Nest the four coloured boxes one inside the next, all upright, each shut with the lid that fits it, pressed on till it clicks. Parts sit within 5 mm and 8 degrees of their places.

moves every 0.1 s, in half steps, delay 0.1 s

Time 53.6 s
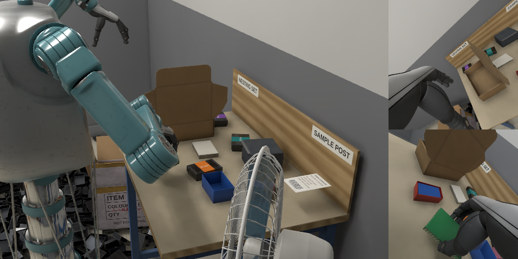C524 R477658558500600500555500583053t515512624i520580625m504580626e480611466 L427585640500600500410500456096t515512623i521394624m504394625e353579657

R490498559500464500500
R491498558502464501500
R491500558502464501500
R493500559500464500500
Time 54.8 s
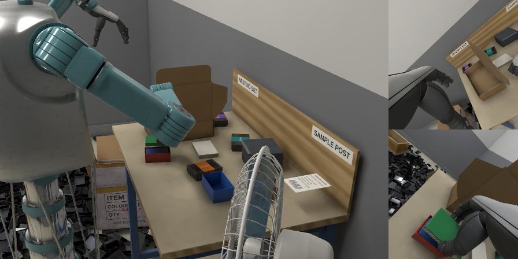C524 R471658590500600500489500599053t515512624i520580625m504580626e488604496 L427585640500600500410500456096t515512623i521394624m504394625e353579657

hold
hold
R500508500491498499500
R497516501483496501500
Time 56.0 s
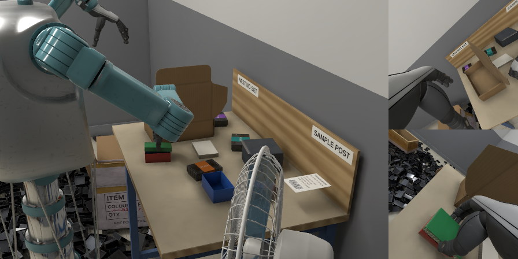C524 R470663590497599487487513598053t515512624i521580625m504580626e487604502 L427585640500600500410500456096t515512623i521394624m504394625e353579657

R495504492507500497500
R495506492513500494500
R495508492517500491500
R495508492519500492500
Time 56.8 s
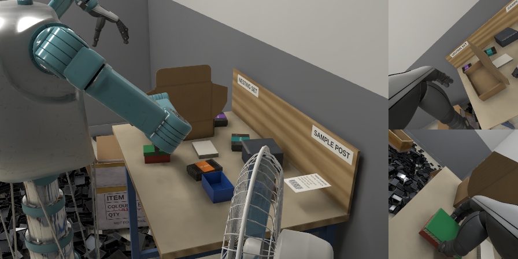C524 R470666588503600500487500599053t515512624i521580625m504580625e486608494 L427585640500600500410500456096t515512623i521394624m504394625e353579657

hold
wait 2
Rt501515498i500491499m500494499
Rt500501500i500500501m500499500
Rt500499500i500501500m500501500
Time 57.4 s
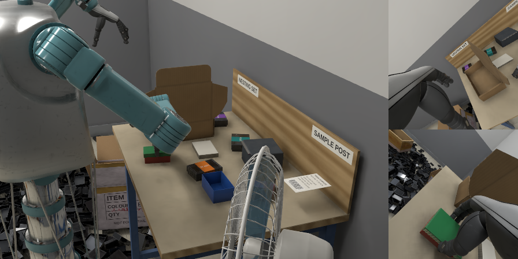C524 R470667588503600500487500599054t515511624i521580625m504580625e485608494 L427585640500600500410500456096t515512623i521394624m504394625e353579657

Rt500499500i500501500m500502500
Rt500499500i500502500m500502500
Rt500498500i500503500m500503500
Rt500497500i500504500m500504500
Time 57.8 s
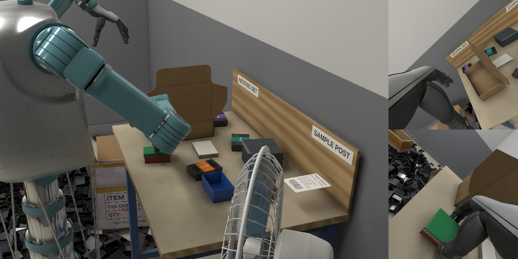C524 R469667588503600500487500599058t515509624i521582626m504582626e485608494 L427585640500600500410500456096t515512623i521394624m504394625e353579657

Rt500499500i500502500m500503500
Rm500501500
hold
R500492500499500502500t501501500
R501480498499502506500
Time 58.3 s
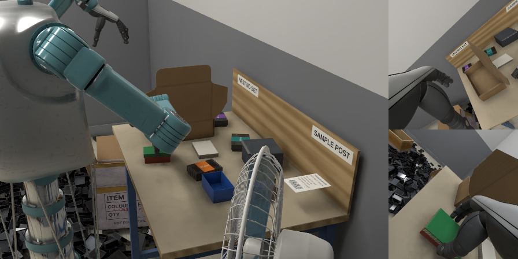C524 R469667588503600500487500599063t515507624i521585626m504585626e486608494 L427585640500600500410500456096t515512623i521394624m504394625e353579657

R502478497500504507500
R501486498t500501500
hold
hold
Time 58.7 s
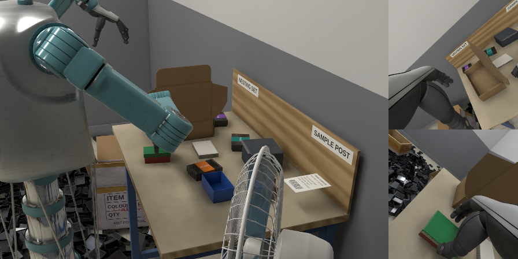C524 R469663587500600500489500599062t515508624i521585626m504585626e487607493 L427585640500600500410500456096t515512623i521394624m504394625e353579657

hold
Rt500506500i500495500m500494500
Rt500511500i500490500m500489500
Rt500512500i500489500m500488500
Rt500511500i500488500m500488500
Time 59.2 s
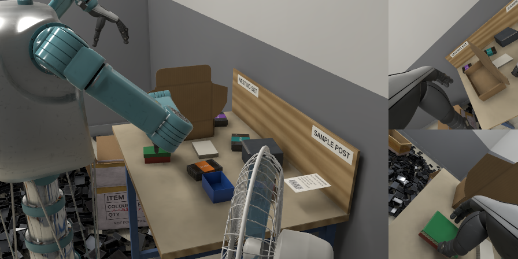C524 R469663587500600500489500599048t515515624i521578626m504578626e487607493 L427585640500600500410500456096t515512623i521394624m504394625e353579657

Rt500509500i500494500m500494500
Rt500503500i500495500m500495500
Rt500503500
R500504500t500503499i500495499m500497499
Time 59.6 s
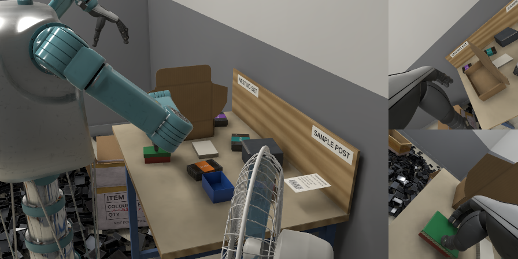C524 R469663587500600500489500599030t515524624i521569626m504569626e487607493 L427585640500600500410500456096t515512623i521394624m504394625e353579657

R500510500t500502500i500499500m500500499
R500514500
R500514500m500501500
R499518497i500502500
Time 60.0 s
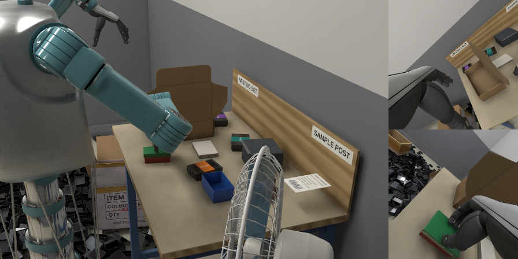C524 R470664588500600500489500599026t515526624i521566625m504568625e486607493 L427584640500600500410500456096t515512623i521394624m504394625e353579657

R499524497
R499528497i500503500
R499532497
R500532496
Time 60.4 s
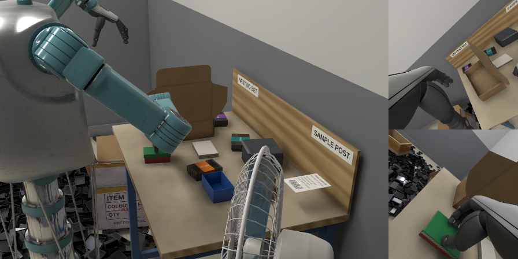C524 R469665588500600500489500599028t515524624i521567625m504568625e486608494 L427584640500600500410500456096t515512623i521394624m504394625e353579657

R501534494i500503501
Rt500504499i500501500
Rt501508499i500498500m500499500
Rt501512498i500495499m500497499
R500534493t501517496i500492498m500496499
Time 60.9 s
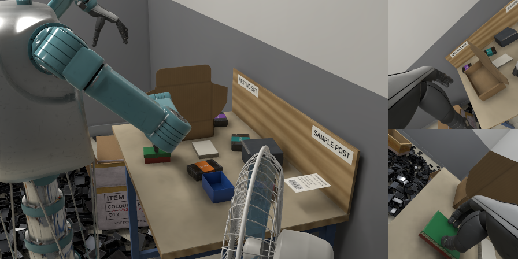C524 R469665588500600500489500599028t515523624i521566625m504567625e486608494 L427584640500600500410500456096t515512623i521394624m504394625e353579657

hold
Rt501514497i500497499
R502496504t501506500i500503501m500503501
R501488498t500485504i500517504m500516503
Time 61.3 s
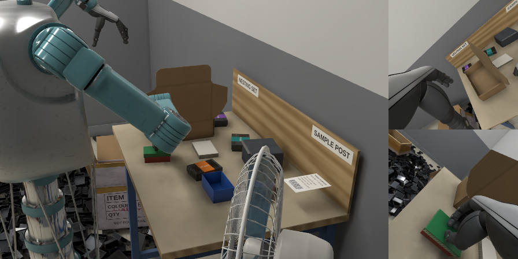C524 R469665588500600499489501599009t516537621i521559623m504563623e486608494 L427585640500600500410500456096t515512623i521394624m504394625e353579657

R498486499t499468504i500530503m500523503
R499490495t500467502i500531501m500524501
R500490496501500498500t500475500m500518500
Rm500511499
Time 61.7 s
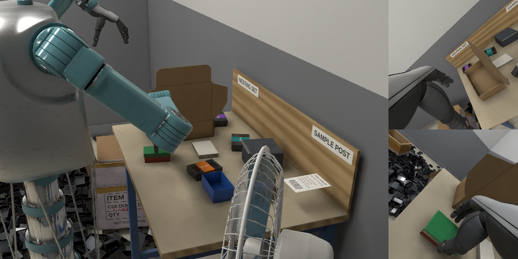C524 R469663587500600500489500599073t515503625i521593626m504590626e487607493 L427584640500600500410500456096t515512623i521394624m504394625e353579657

hold
hold
Rm500501500
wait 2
R500516504t500504500i500495500m500494500
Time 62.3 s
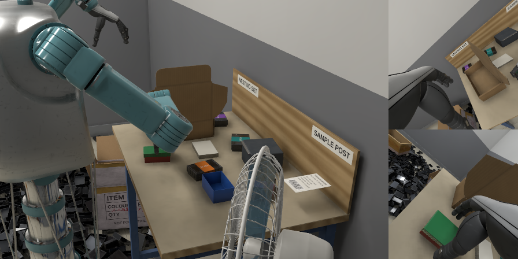C524 R470662587500600500489500599083t515497625i521595625m504596625e487607493 L427585640500600500410500456096t515512623i521394624m504394625e353579657

R499528509502498501500t500510500i500489500m500488500
R500526507t500510500i500488500m500488500
R501516503t500509500i500489500m500488500
Rt500509500i500488500m500488500
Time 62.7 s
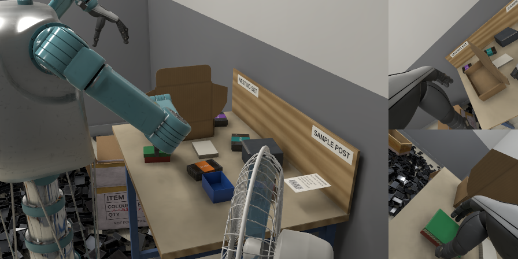C524 R470667588500600501488499599065t515505625i521586626m504585625e485608494 L427585640500600500410500456096t515512623i521394624m504394625e353579657

R500502500t500509500i500488500m500488500
Rt500503500i500498500m500500499
Rt500515499i500494499m500499499
Rt501527496i500488497m500495498
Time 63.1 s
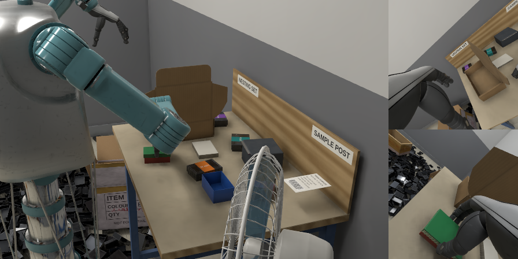C524 R469667589500600501488499599056t516508625i521578626m504579626e485609494 L427585640500600500410500456096t515512623i521394624m504394625e353579657

Rt501528496i499485497m500492498
R500498500t502529494i499481496m500488497
R500490500i499480496
R504466498500504500500
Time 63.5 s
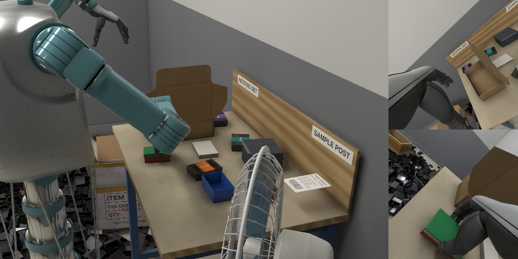C524 R469667588500600501488499599053t515511625i521579625m504579625e485608494 L427585640500600500410500456096t515512623i521394624m504394625e353579657

R511444490500508500500t502529495
R524434472500518500500
R537438457499530502500
R545462448499536502500
